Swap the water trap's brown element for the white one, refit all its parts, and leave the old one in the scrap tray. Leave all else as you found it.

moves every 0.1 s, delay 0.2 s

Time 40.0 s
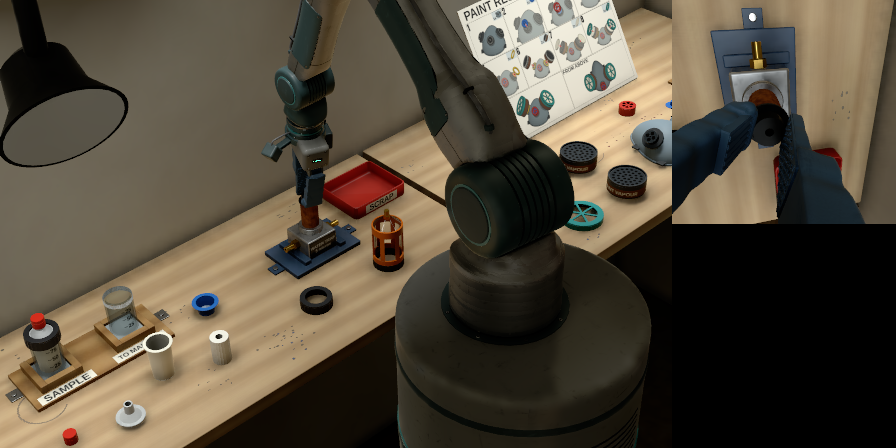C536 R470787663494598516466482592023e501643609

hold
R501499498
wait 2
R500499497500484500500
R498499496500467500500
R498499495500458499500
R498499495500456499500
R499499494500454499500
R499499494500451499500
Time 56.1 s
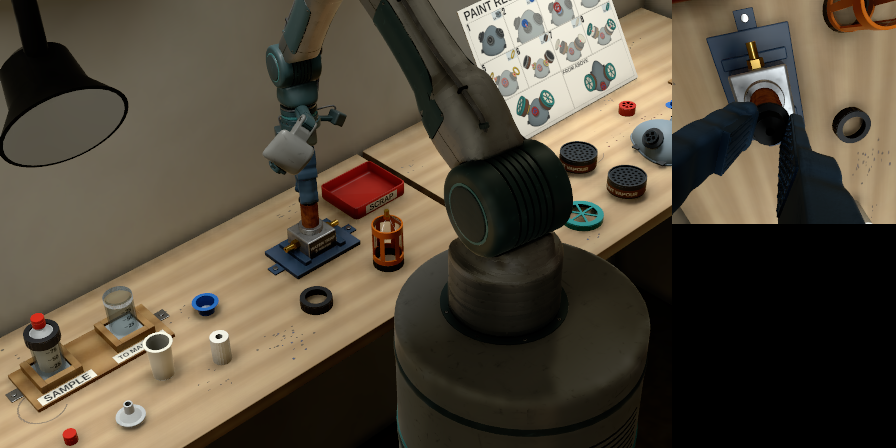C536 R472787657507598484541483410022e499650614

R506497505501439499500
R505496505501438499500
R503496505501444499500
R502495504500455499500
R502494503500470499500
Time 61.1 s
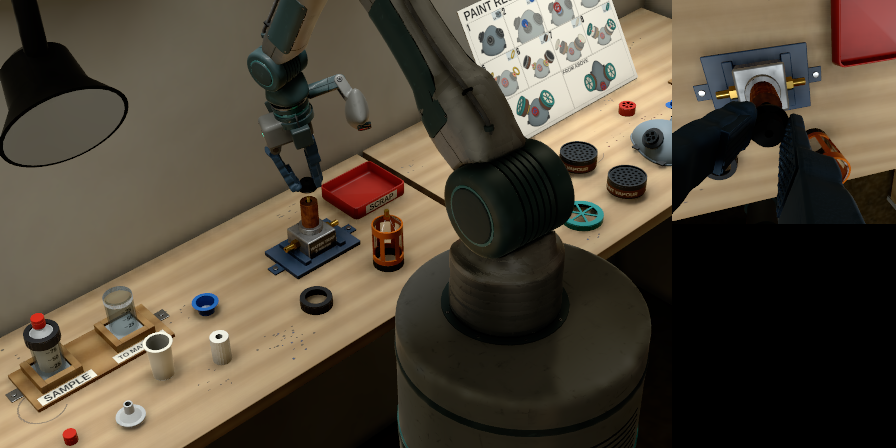C536 R473778659517598505596483523023e498641605

R473517449499542500500
R470530445499546500500
R468539443499548501500
R469541445499547502500
R472542452499542502500
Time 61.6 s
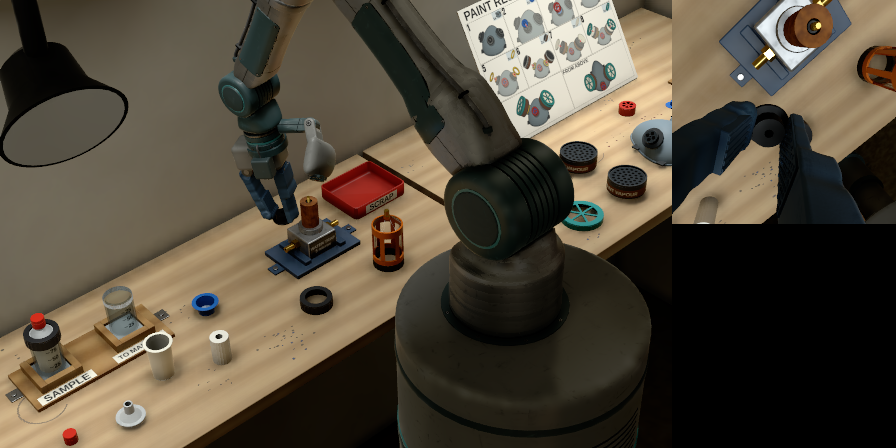C536 R460788635517598493587482455023e487645601

R477542461499534502500
R485541475499523501500
R492538487500512501500
R497531496
R500523499500501501500
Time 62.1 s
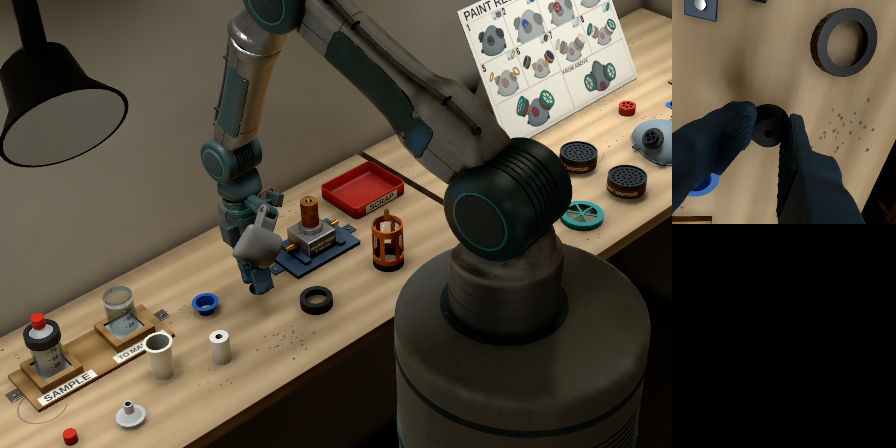C536 R450809618511598485553482417023e475659601

R501513500
R501506500
hold
hold
R501499500
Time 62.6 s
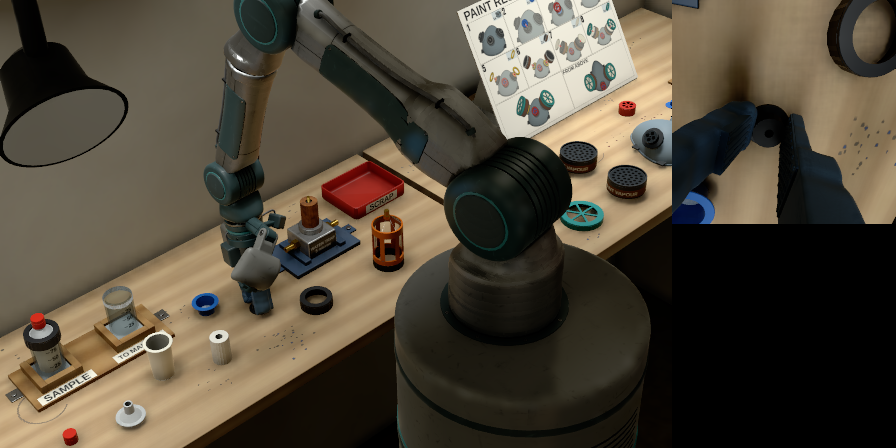C536 R450815618510598485552482417023e473664602

hold
hold
R501499499
R501499499500500500511
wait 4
R502497499
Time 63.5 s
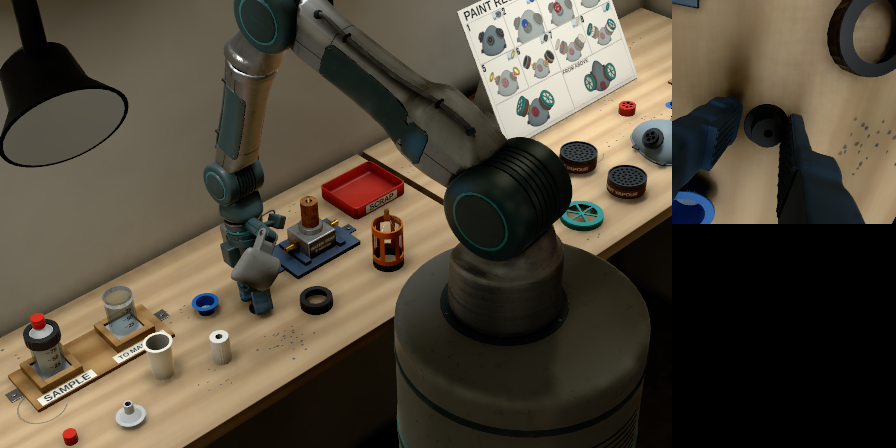C536 R450815618510598485552482417034e473664602

R503495497
R503486497
R502477498
R502468502501500501500
R505466506501500501507
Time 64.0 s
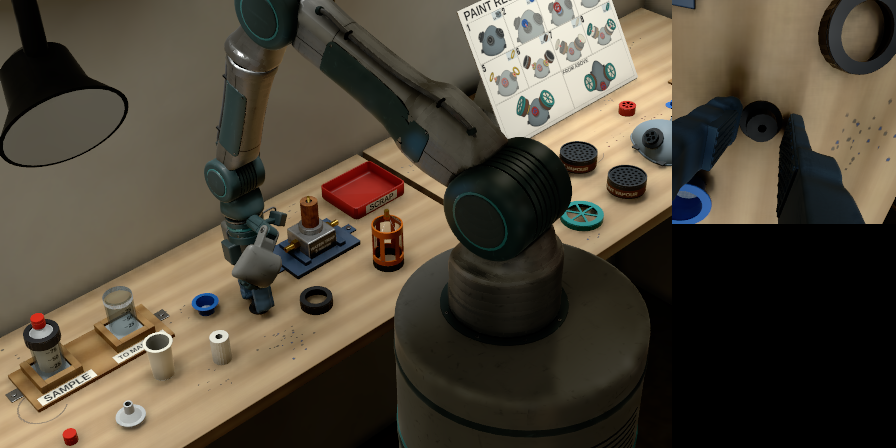C536 R451811617510598485553482417034e475660601

R512465517502500501500
R520465530503500502514
R527465542504500502500
R531465547505500503500
R532466549506500503500
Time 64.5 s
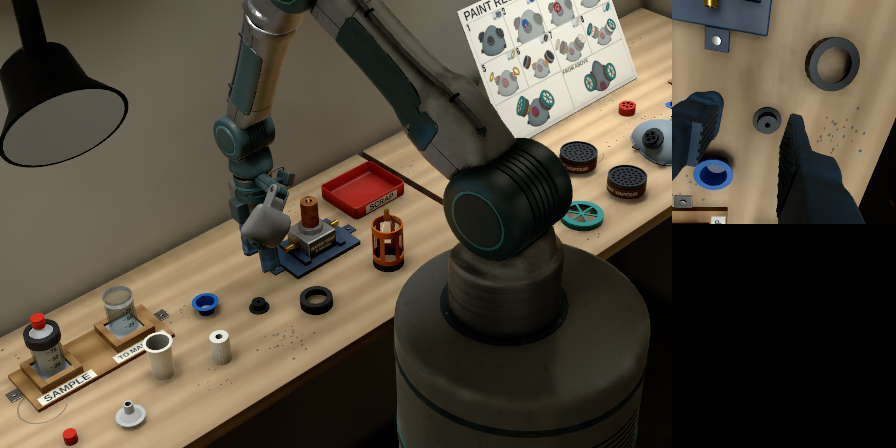C536 R457793629507599489553487416048e486646601

R532468548506500503500
R529477543505500502500
R524489537505500502503
R516505525504500501503
R508517513502500500503
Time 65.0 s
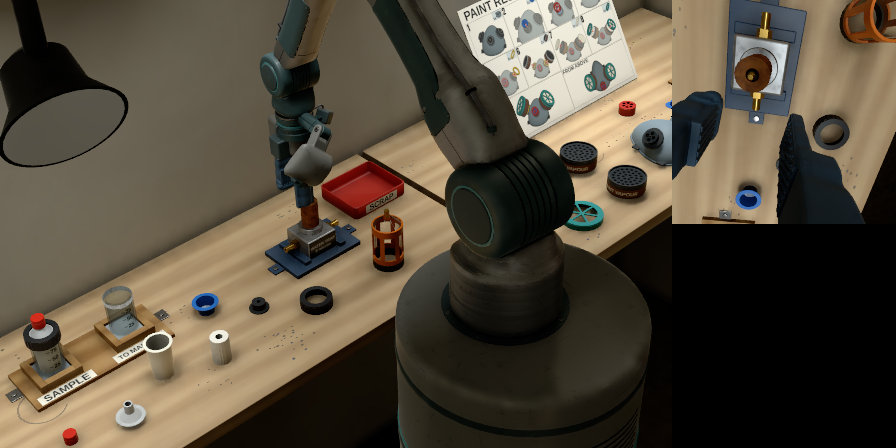C536 R471781652501600498553498415048e502639606

R503525504
R501527500501500500500
R500524499
R500518499
R499510501
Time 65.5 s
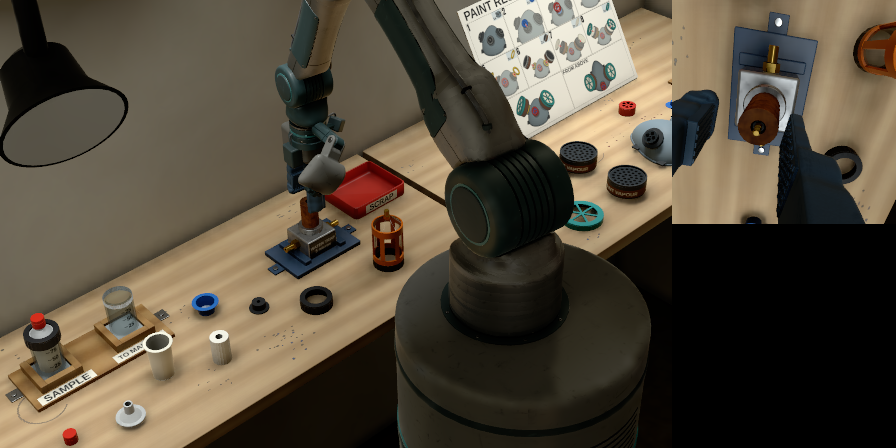C536 R474793656500600499553499415051e500647612

R498505502501500500474
R498501502
R499500500500500500500
hold
hold
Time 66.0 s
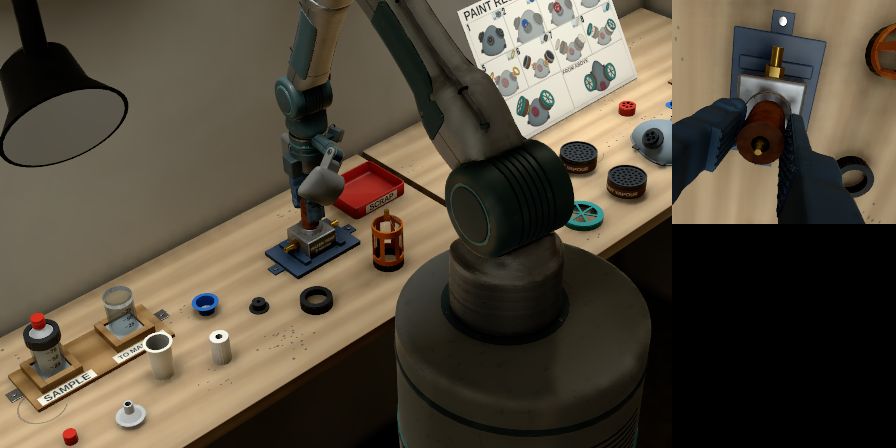C536 R473796657500600500553500415031e499650614

R501499499500500500493
R501499499500500500504
hold
hold
R500499498
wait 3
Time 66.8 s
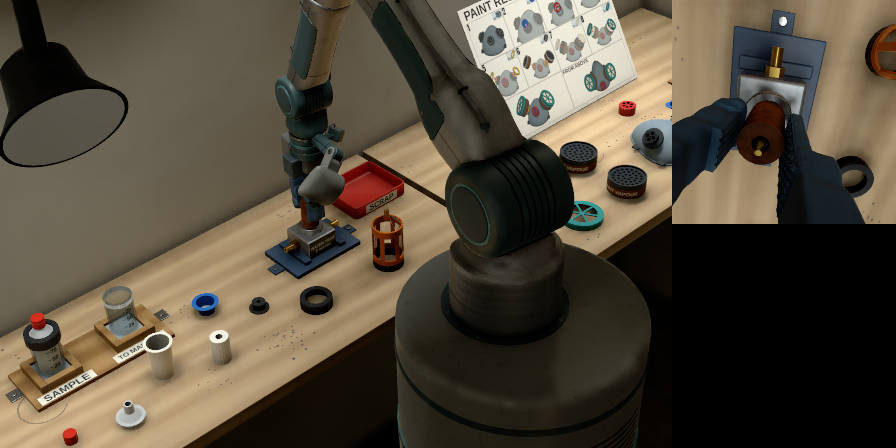C536 R473796657500600500553500415031e499650614

R500497499
R500493499
R500485499
R501477499
R501472499
R501471499
R500471499
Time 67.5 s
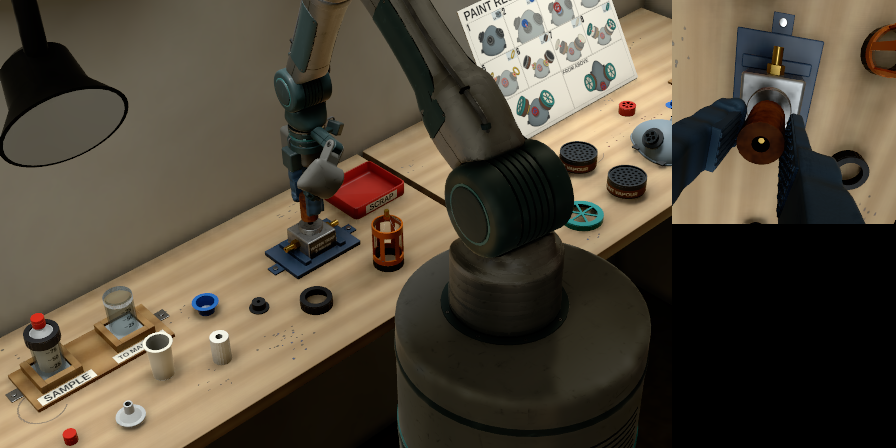C536 R473790657500600500553500415031e501644611

R500471499
R503472502
R506475508
R515485521
R523499534
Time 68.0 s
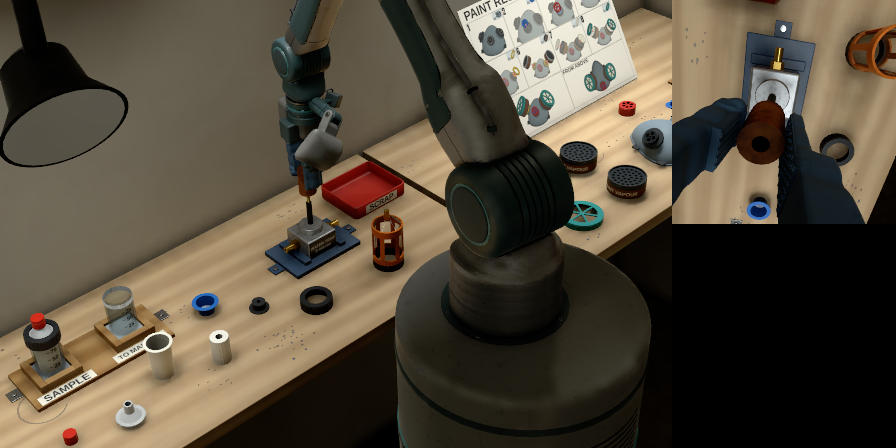C536 R474776658500600500553500416031e505636605

R530517545
R532531549
R533540550
R532542548
R528541542
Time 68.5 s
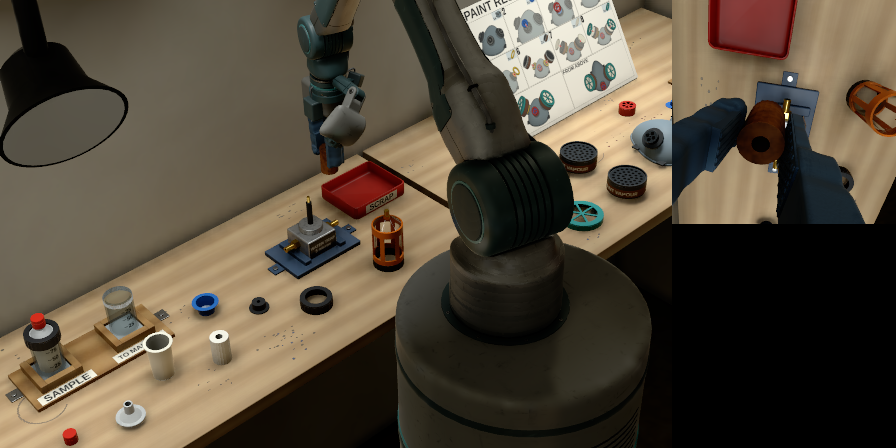C536 R486782678500600498554499416031e512650620

R523536534
R515524521
R508512510
R502503503
hold
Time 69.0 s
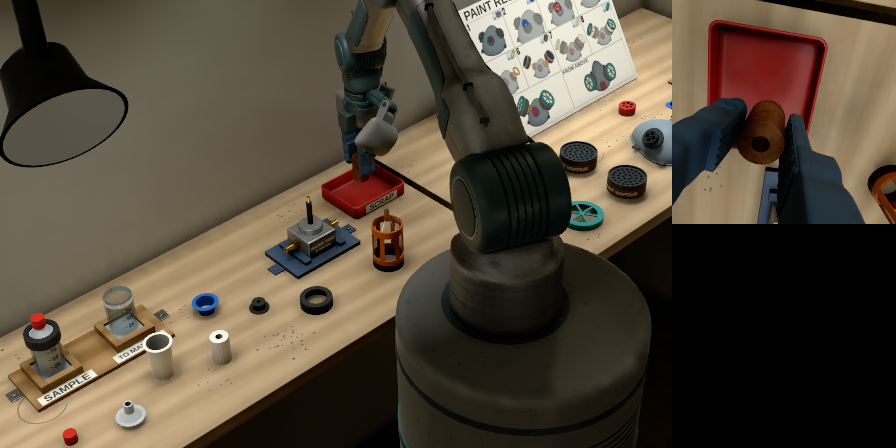C536 R497800696500600499553499415031e517667631

R499499499
hold
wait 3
R499498498
hold
hold
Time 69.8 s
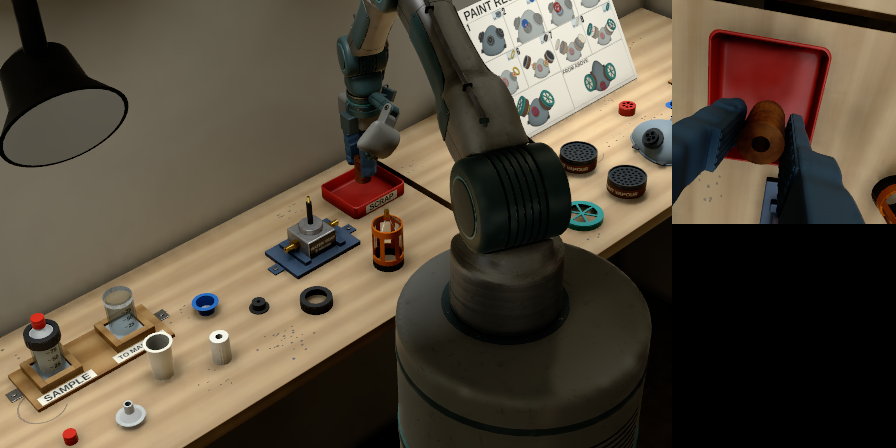C536 R497800696500600500553500416031e517668632

hold
R500504499
R500511499
R500520499
R500524499
R500519499
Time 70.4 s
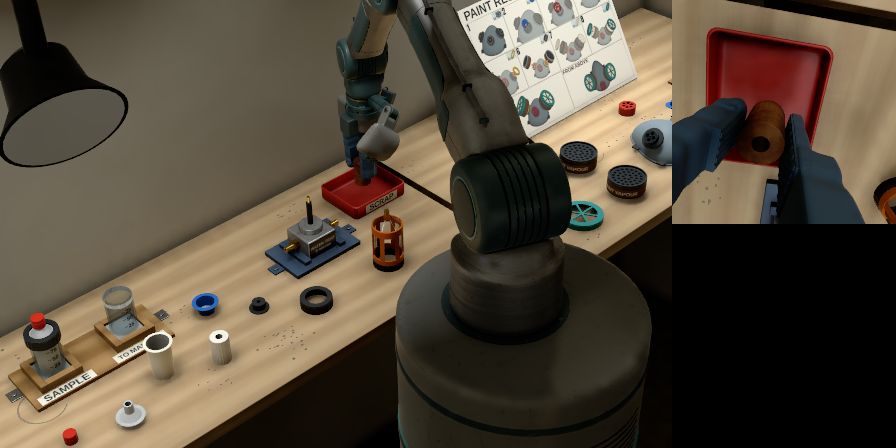C536 R497804697500600499553499416031e516671633

R500510498
hold
hold
hold
R499499499500500500511
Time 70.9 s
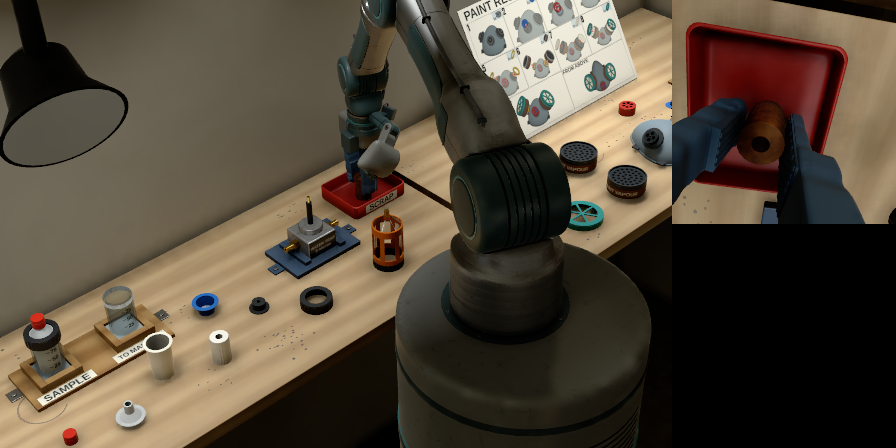C536 R497811696500600500553500415031e516675634

hold
hold
hold
R501498498
R501495497
R502490496
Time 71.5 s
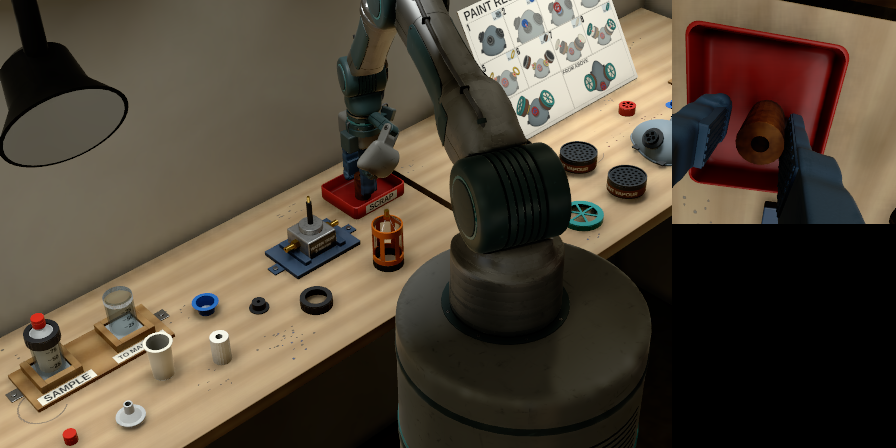C536 R497811697500600500553500415042e516675634

R501479497
R500469498
R497462494
R494461487
R484460472
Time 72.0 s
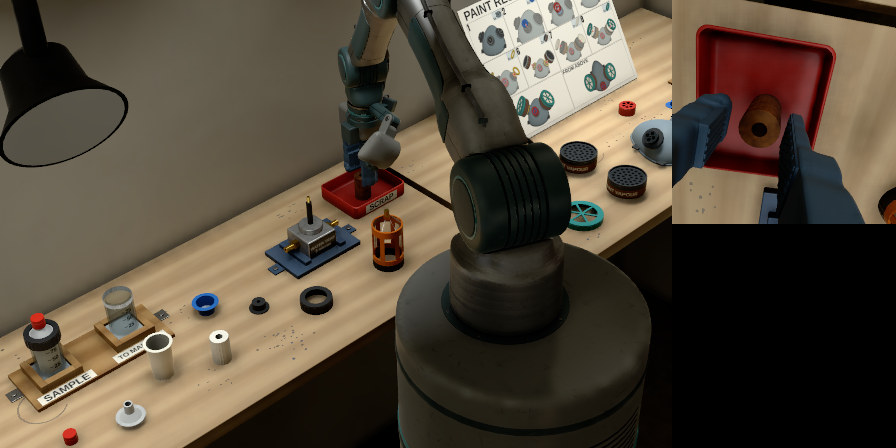C536 R497802696500600500553500415042e516666631

R475461457500500499503
R467461445
R465465440500500500504
R464474438
R464485438
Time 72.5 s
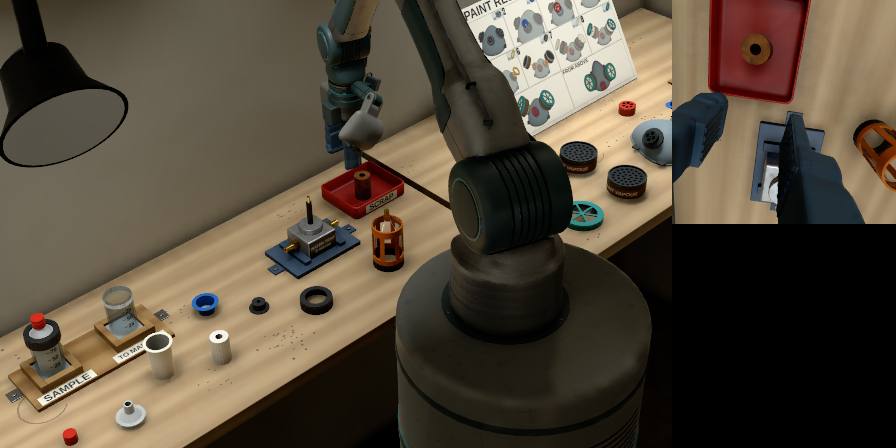C536 R487783677501600501553500415046e510644615

R464496438
R464503437498500500503
R464511437
R463517438
R463522437
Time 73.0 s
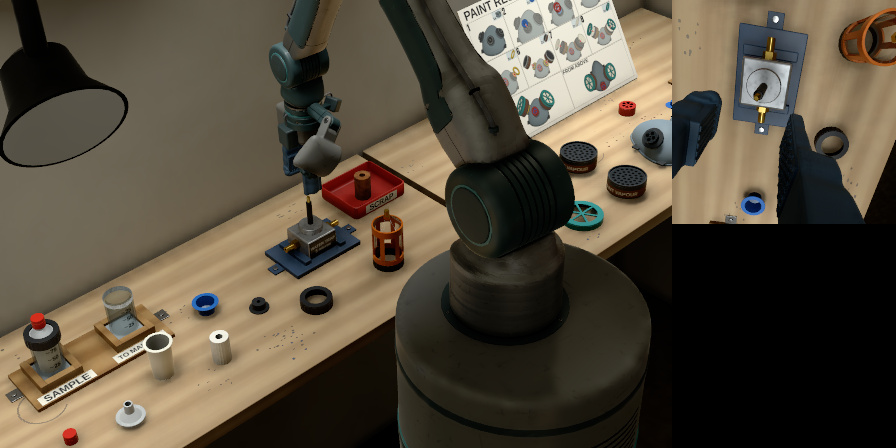C536 R469778646501600501553500415050e499635600

R463524437
R464524437
R464524438
R464523439
R465523440
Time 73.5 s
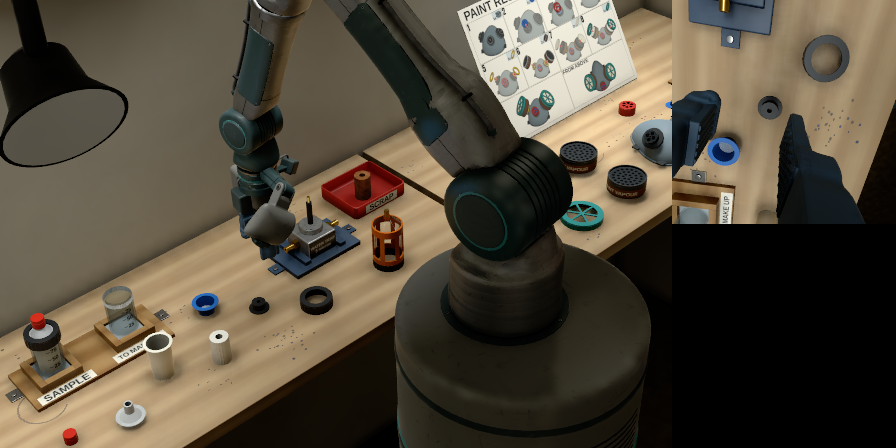C536 R451790615502600501553500415050e481639587

R470520446
R476517456499500502500
R485510472
R492505486
R497501496
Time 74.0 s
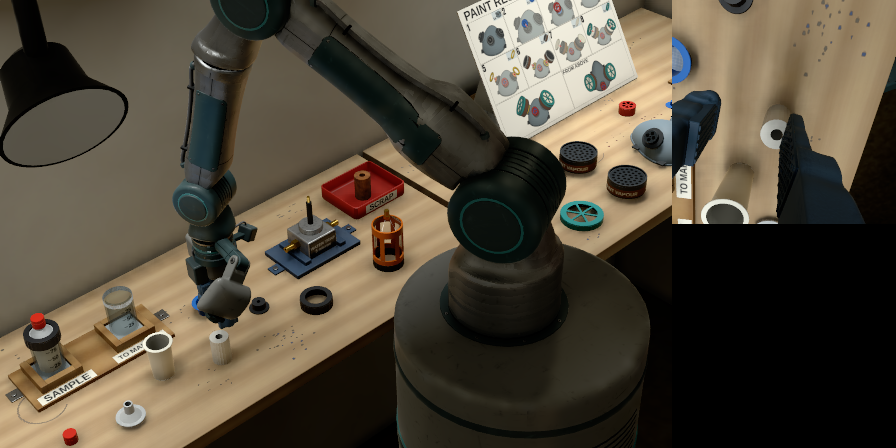C536 R437800588501600501553500415050e467646574

hold
hold
R501499499
hold
hold
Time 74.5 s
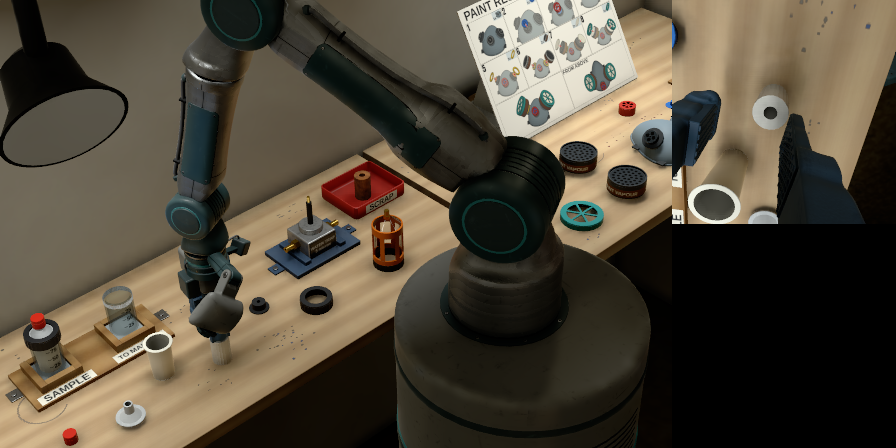C536 R435801586500600500553500415050e466647573

R502499501
R503500501
hold
R502499500
hold
hold
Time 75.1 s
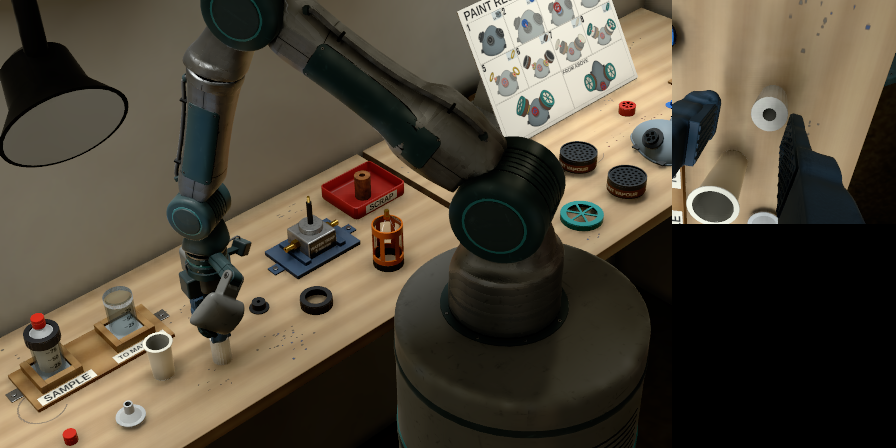C536 R436801586500600500553500415050e466647574

R505502499
R508506497
R507513497
R503518499
R501520501
R500517502
R500510502
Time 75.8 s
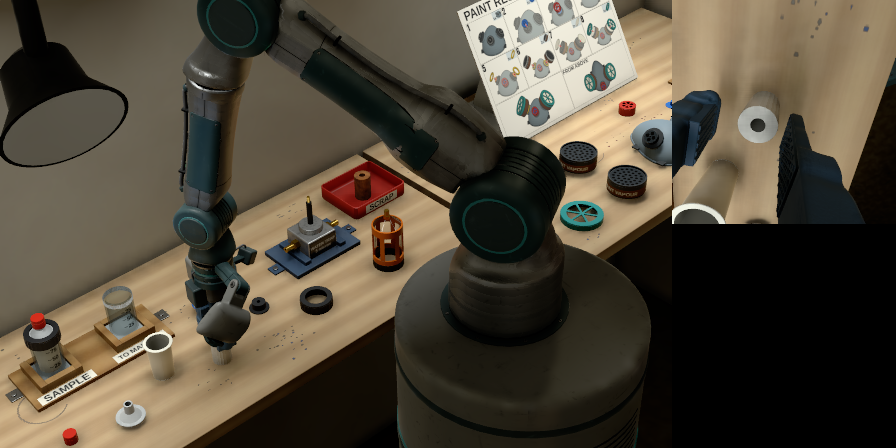C536 R437807586500600500553500415050e463652575

R500504502500500500475
hold
hold
hold
hold
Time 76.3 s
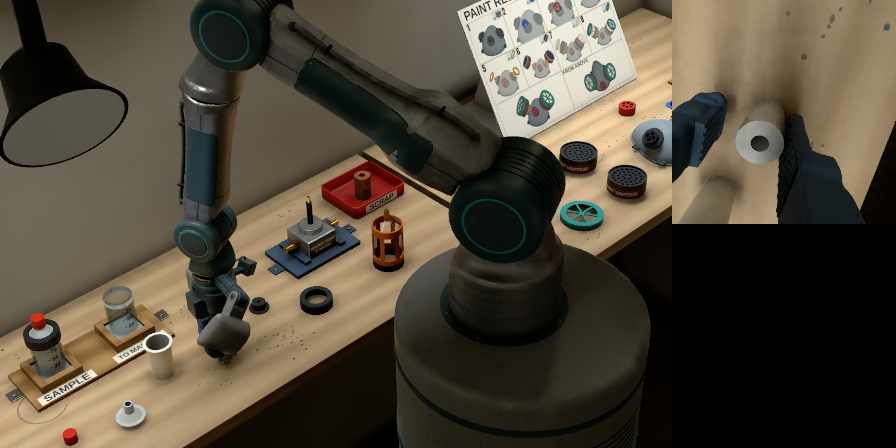C536 R437812587501600500553499415031e462655576

hold
R501495500500500500493
R502490501500500500504
R504480504
R507471511
R515465526
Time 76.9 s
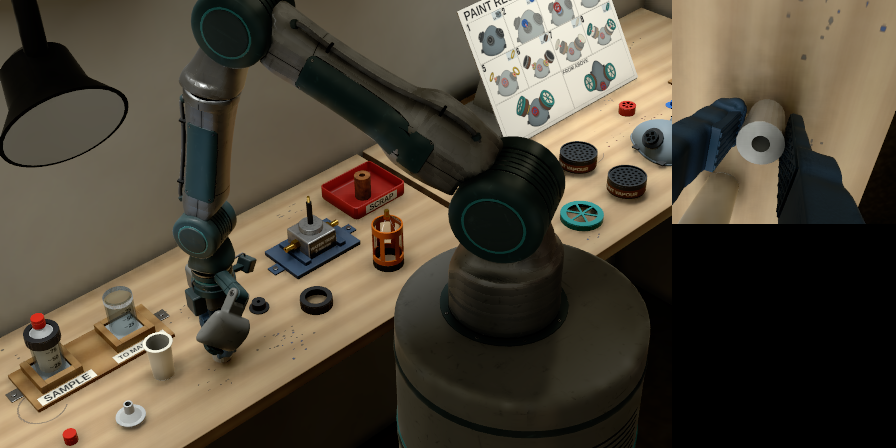C536 R437808587501600500553500415031e464652576

R523463541
R530462552
R533462557
R534462559501500499500
R533462560
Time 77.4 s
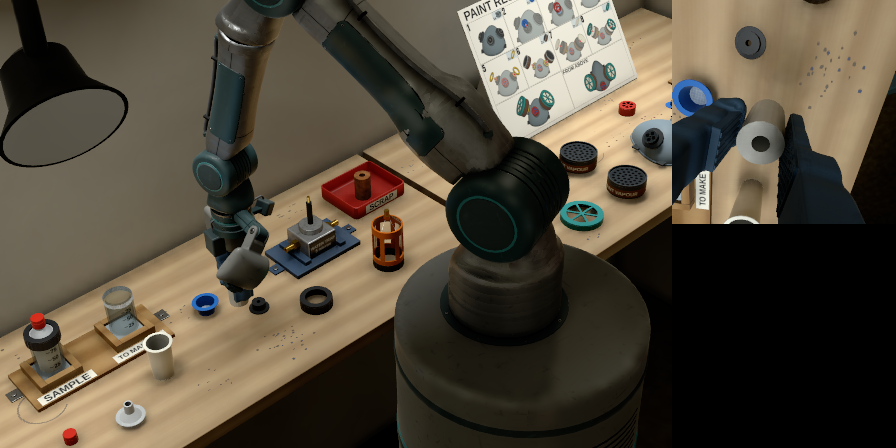C536 R448790608500600499553499415031e481638586

R533463560
R533467560
R533476559
R532486558
R528497551
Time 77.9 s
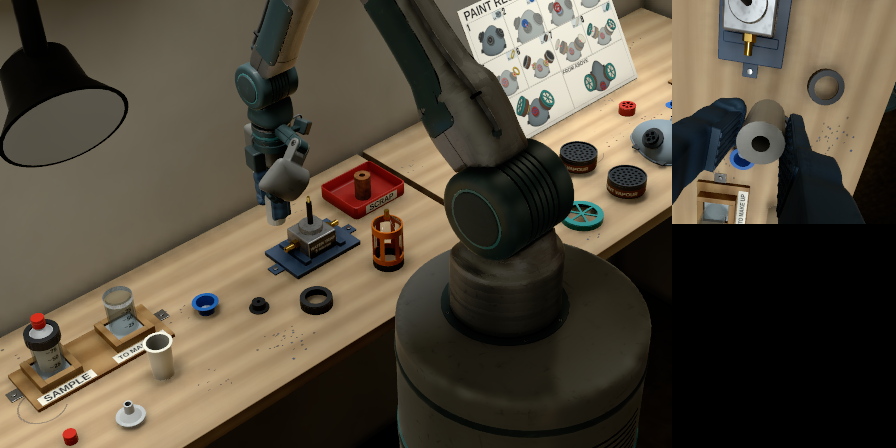C536 R463773638500600499553499415031e499631595

R523506541
R515515525
R508518513
R502515504
R500509500
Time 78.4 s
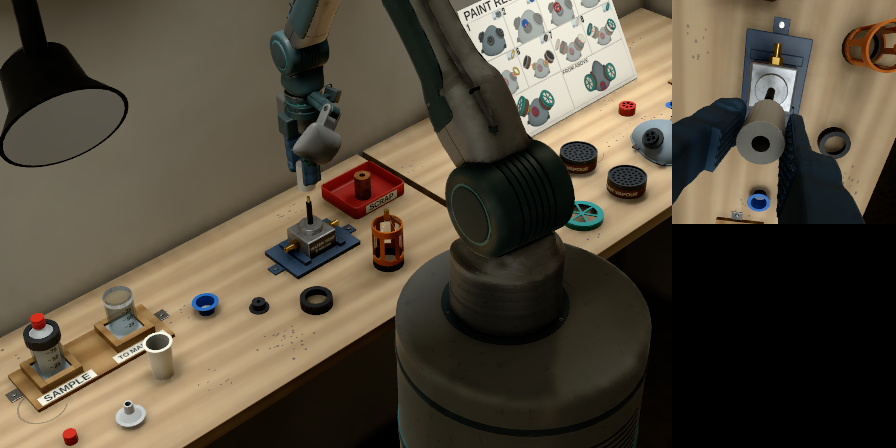C536 R473777657500600499553499415031e504638606

hold
hold
hold
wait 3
R499499498
hold
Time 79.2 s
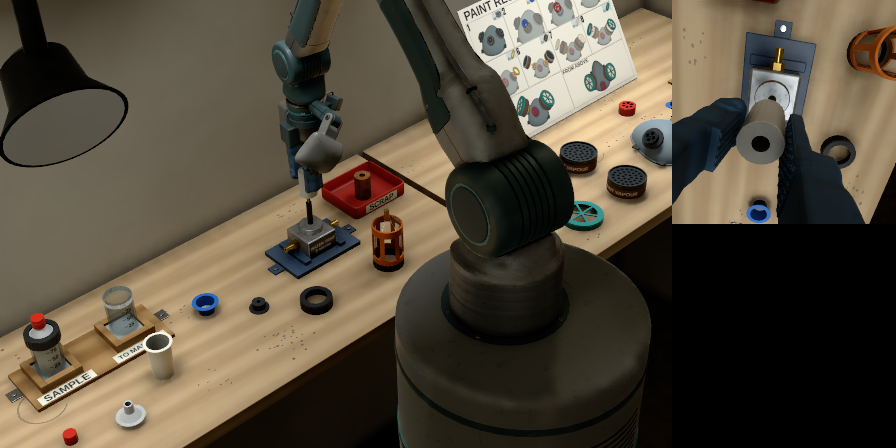C536 R473780657500600500553499415031e503639607

hold
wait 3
R501500498
R501502498
R500504498
R500504499
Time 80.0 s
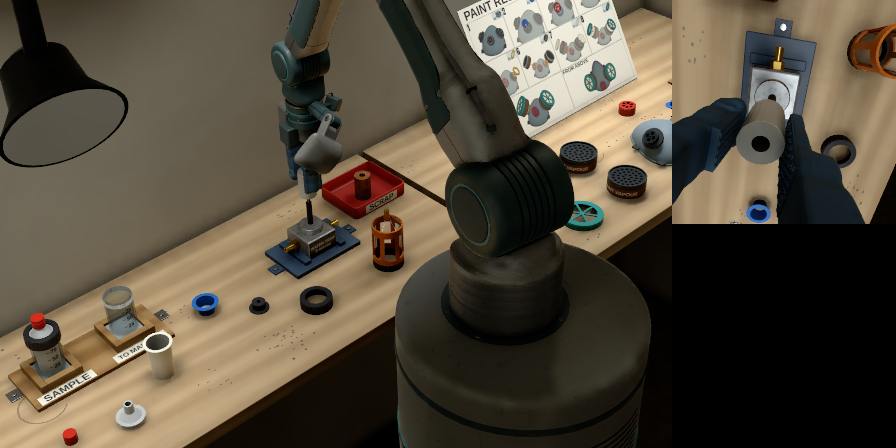C536 R473781657500600500553500415031e503640607

R500503499
R501503499
R500503499
R500504499
R500503499
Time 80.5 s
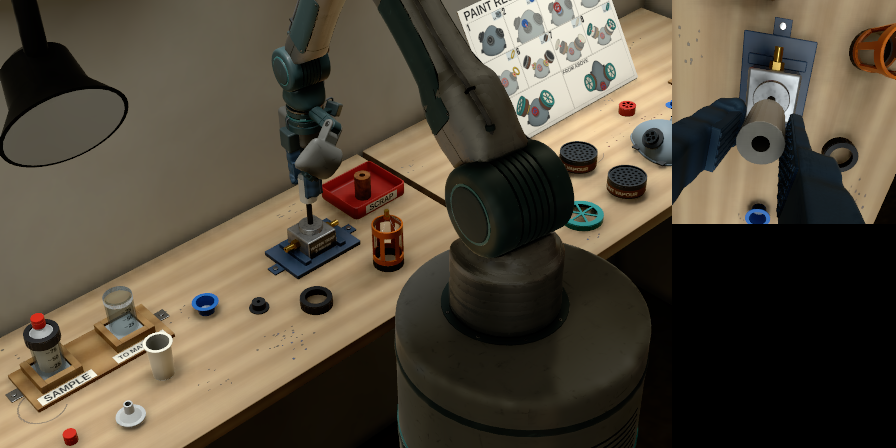C536 R473783657500600500553499415031e502641609

R501504499
R501503499
R500502499
hold
hold
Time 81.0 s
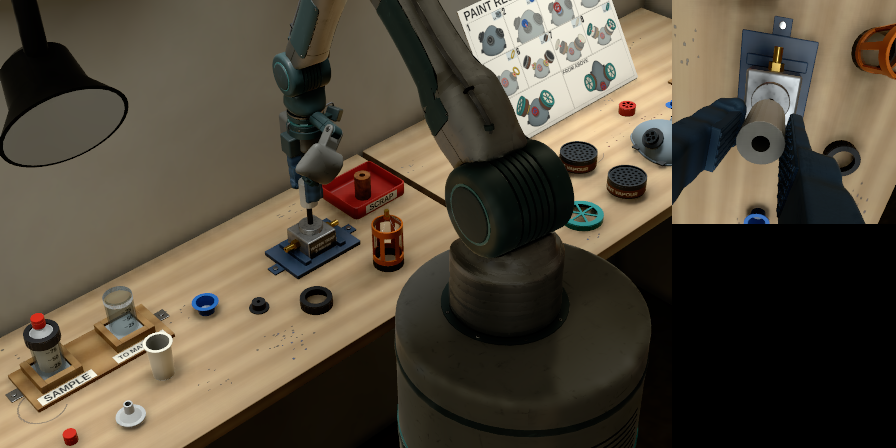C536 R473785657500600500553499415031e502643610

hold
R500501499
R500506499
R500514499
R501519499
R501521498
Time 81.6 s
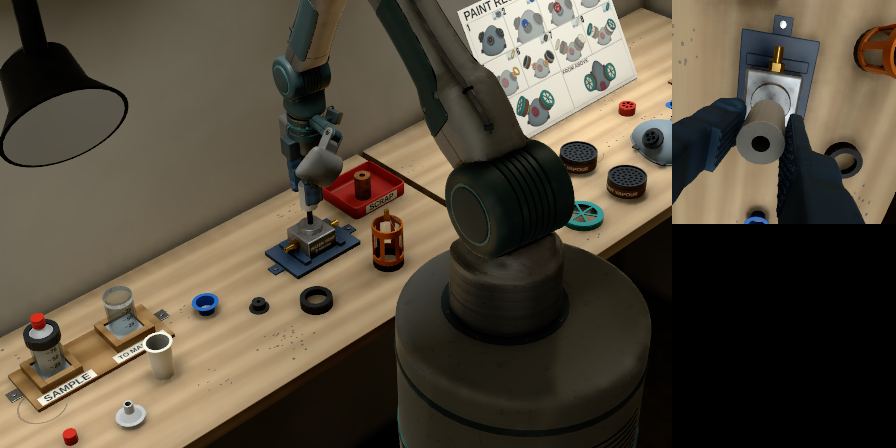C536 R473788657500600500553500415031e501645611

R500517499
R500511498
R500504499
hold
R501499499
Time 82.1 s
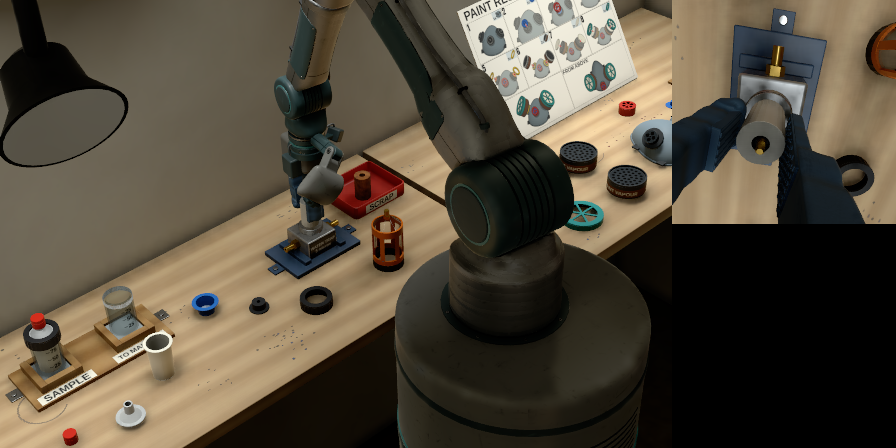C536 R473796657500600500553499415031e499650614

hold
hold
hold
R500499499500500500511
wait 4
R501495497
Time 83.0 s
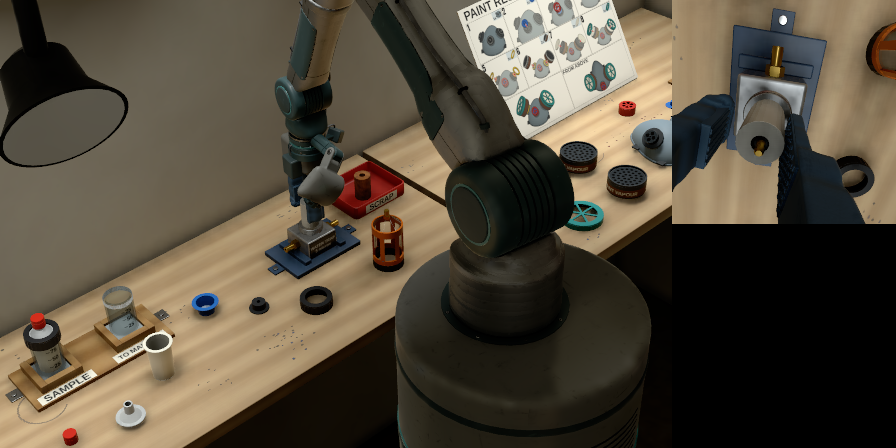C536 R473796657500600499553499415042e499650614

R502490496
R502478497
R501468498
R498461495
R495464489499500499500
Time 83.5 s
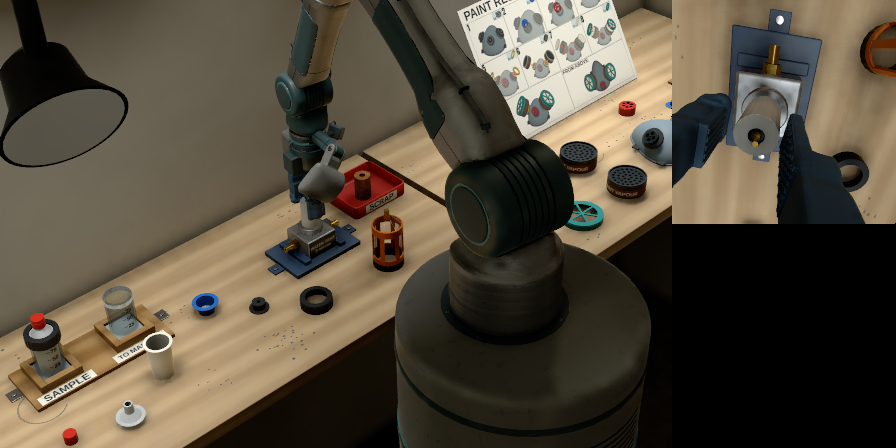C536 R473791656500600500553500415042e501644611

R487478477497500498500
R478496465496500497497
R472520455495500497500
R470538451494500497496
R470550449494500497500
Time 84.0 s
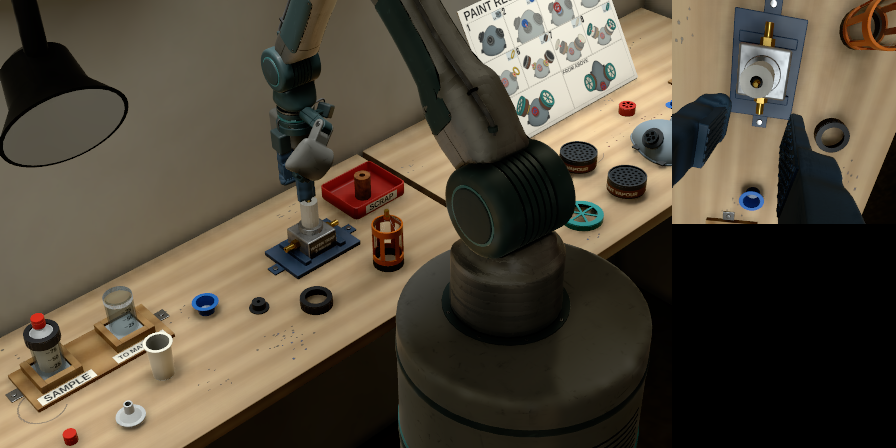C536 R467781646503600496553495415042e496639603

R470552451494500497500
R475546456495500498500
R480537464496500499500
R487523477
R494512488
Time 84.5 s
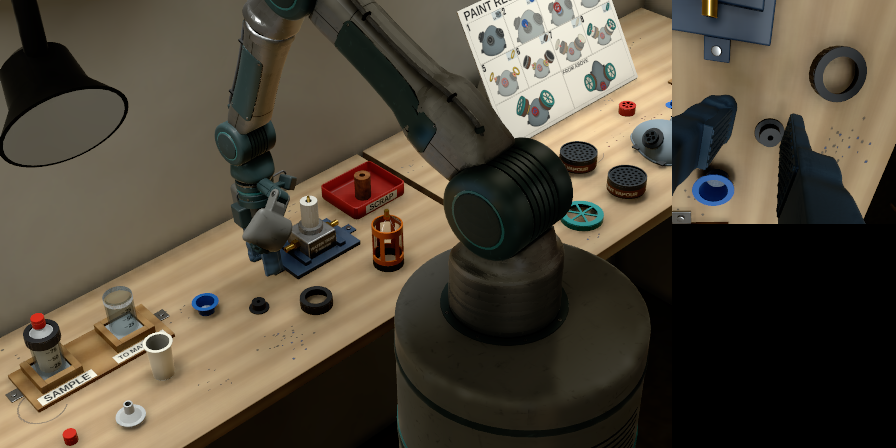C536 R453805622510599487552484416038e477656601

R498503496499500501500
hold
hold
hold
hold
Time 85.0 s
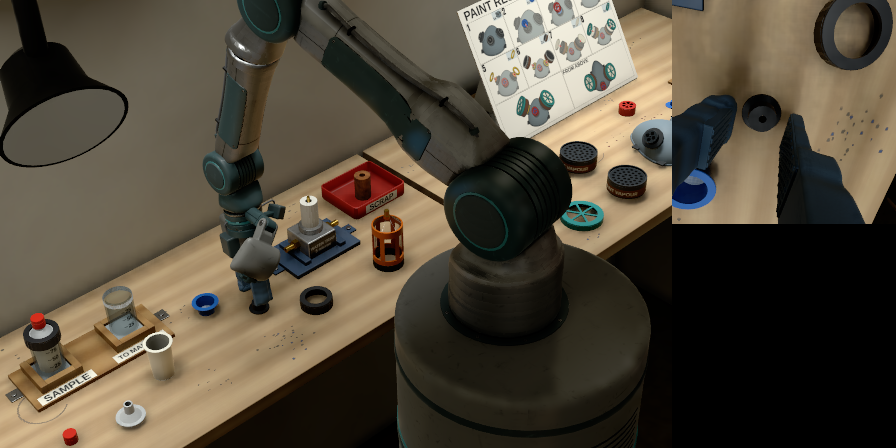C536 R450810617510598485553482417038e475659601

hold
R502499500
hold
R502498500
hold
hold
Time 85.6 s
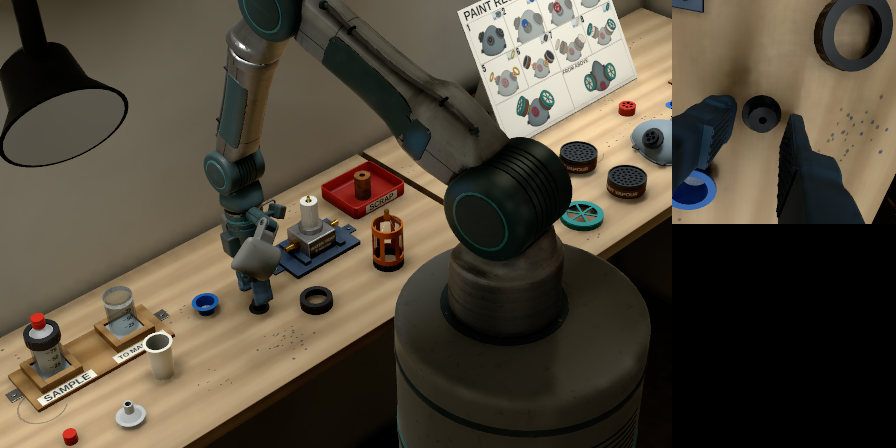C536 R451810617509598485553482417038e475659601

hold
R500503499
R500507499
R500511499
R500512500
R500510501
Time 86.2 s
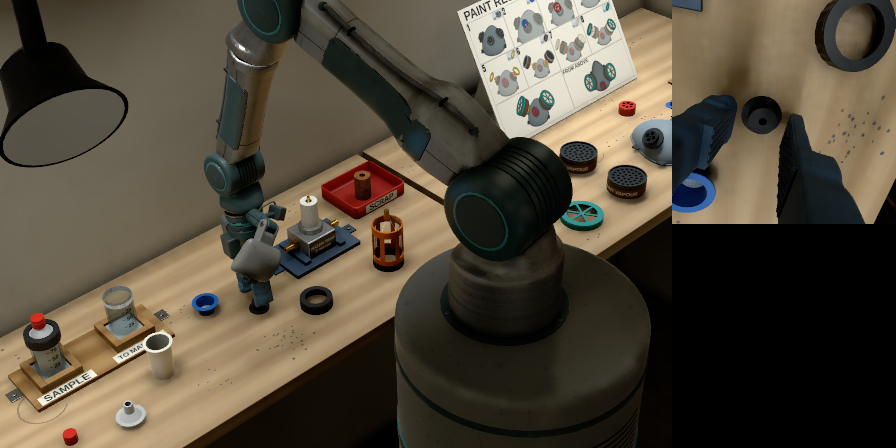C536 R450812617509598485553482417038e474661601

R500505502500500500474
hold
hold
R501499499
hold
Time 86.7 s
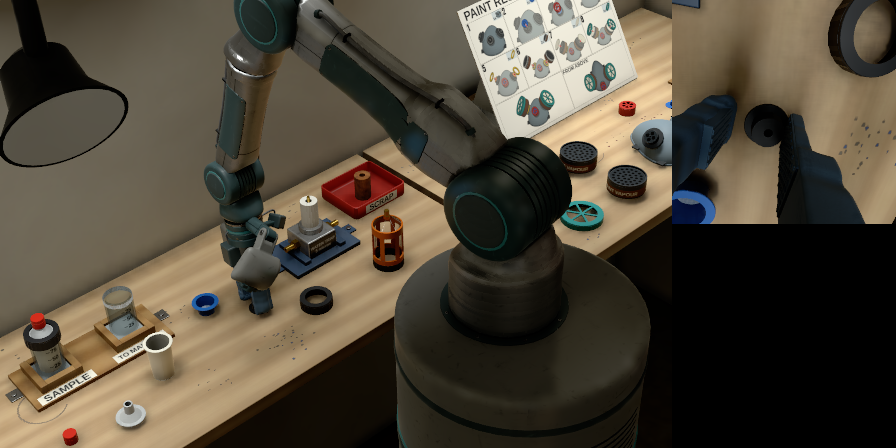C536 R450815618510598485553482417032e473664602

hold
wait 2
R501495500
R501489500500499500500
R503476503500496500500
R507464509500491500500
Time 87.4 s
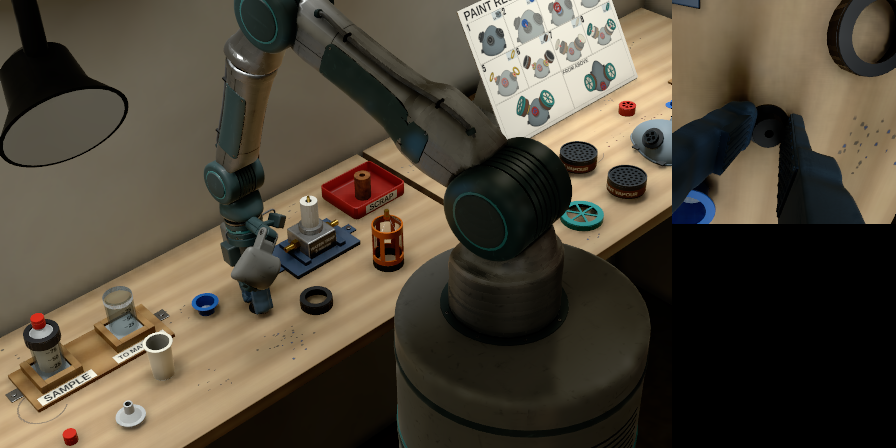C536 R450814618510598485553482417023e474663602

R516456523500480500500
R525454537500467499500
R531453549501458499500
R534453555501453499500
R534455556501452499500
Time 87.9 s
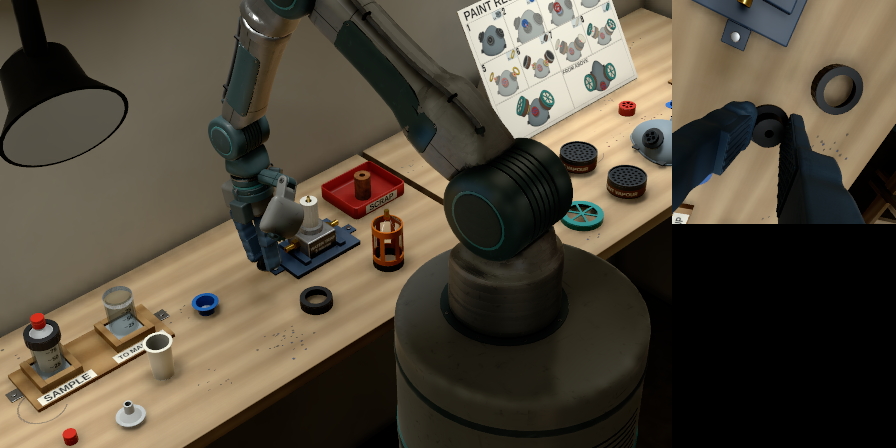C536 R458793632514598490583483447023e485648602

R532459555501453498500
R527474548501458498500
R522490539501465499500
R514507525501477500500
R507515513501488500500
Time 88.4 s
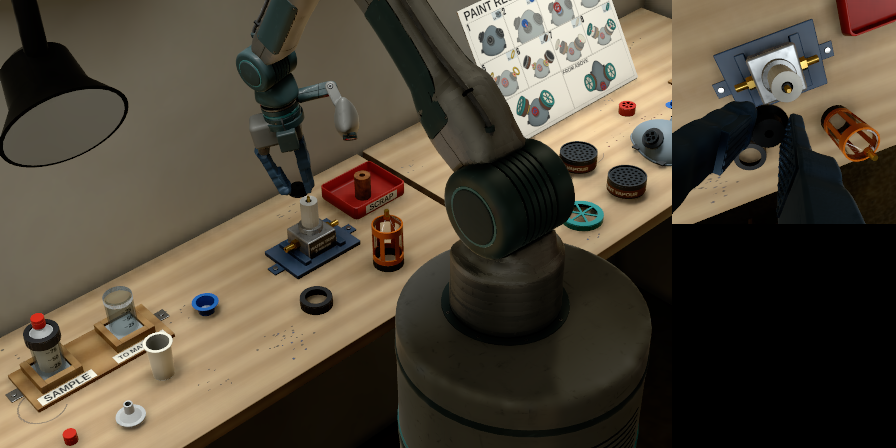C536 R472778658517598502597483519023e497641605

R502515504
R501509500
R501503499501500500500
hold
hold
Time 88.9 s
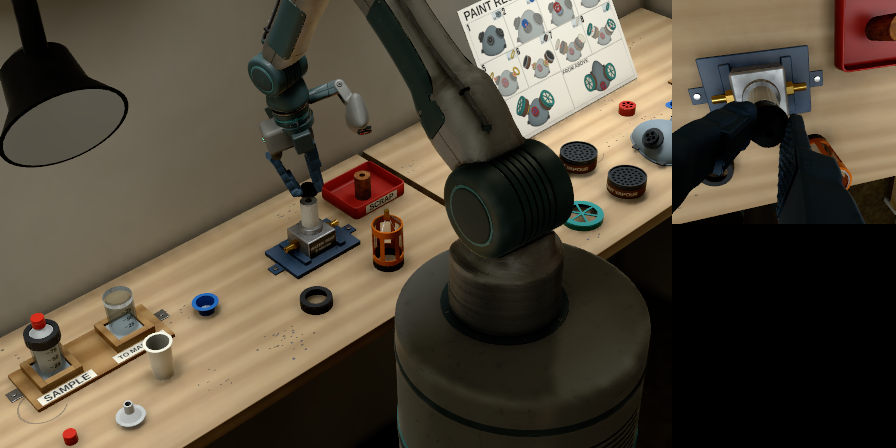C536 R474784661517598505594482529023e497645609

hold
hold
R500499498
R499499498
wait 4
R501500499
R501501499
R501503499
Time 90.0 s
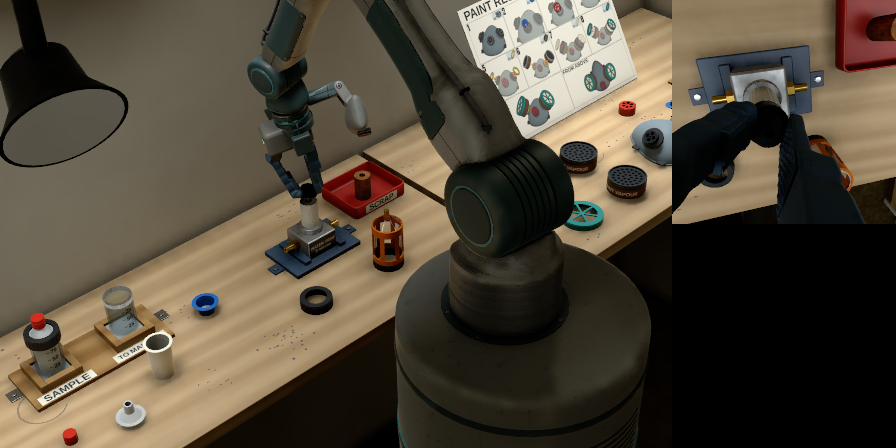C536 R474784661517598505594482529023e497645609

R500503499
R500504499
R500504498
R500504498
R501503499
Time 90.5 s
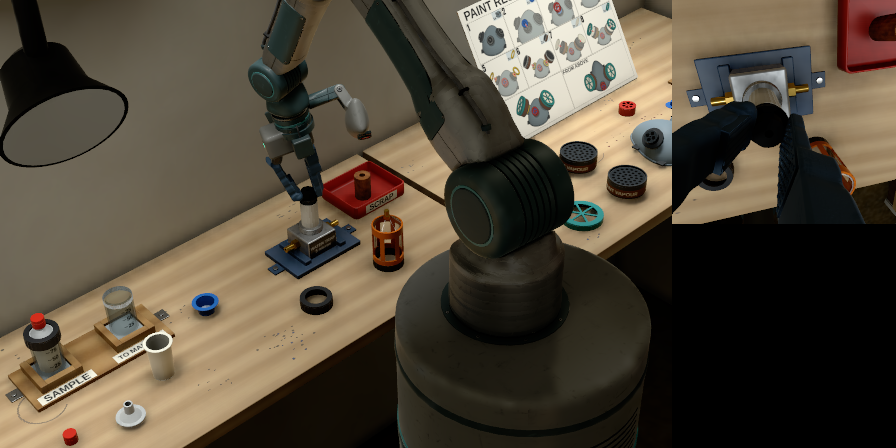C536 R474786661517598505594482529023e496647610

hold
R500499499
hold
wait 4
R501499496500525500500
R501499494500549501500
